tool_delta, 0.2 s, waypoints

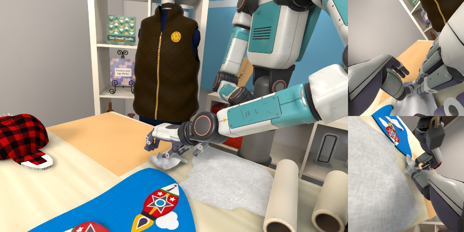R 118 344 623, -11 98 14, -93 -5 -36, 26, tips 55 104 75, 26 140 92, 5 150 97, -18 141 93, -39 120 81. L -24 318 588, -31 91 26, 72 40 -56, 30, tips 16 -25 122, 21 -70 123, 4 -70 123, -13 -70 119, -27 -72 108. Camera 1122, 2 32 95, 100 -6 0

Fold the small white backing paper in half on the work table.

R500499503500500500499t500500500i501499501m500501500r500501500 L500500500500500500502t500502500i500500500m500500500r500500500l500500500
